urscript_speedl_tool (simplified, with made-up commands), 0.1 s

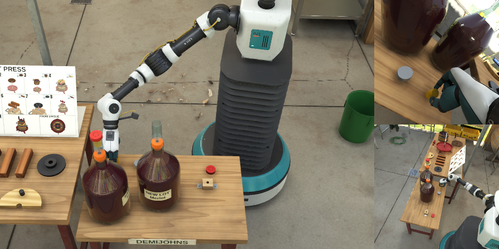R -273 1426 1186, 0 100 0, -1 0 -100, 10, tips 15 28 124, 15 63 125, 7 44 71, -10 40 63, -22 39 57. Base. Camera 1483, 2 72 70, 100 -2 0

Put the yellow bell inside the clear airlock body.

speedl(in_tool([0.035, 0.044, -0.224, 0.00, 0.00, -0.09]), a=5)
rq_move(255)
set_thumb([0.000, 0.000, 0.000])
set_index([0.000, 0.000, 0.000])
set_middle([0.000, 0.000, 0.000])
set_ring([0.000, 0.000, 0.000])
set_little([0.000, 0.000, 0.000])
set_base([0.000, 0.000, 0.00])
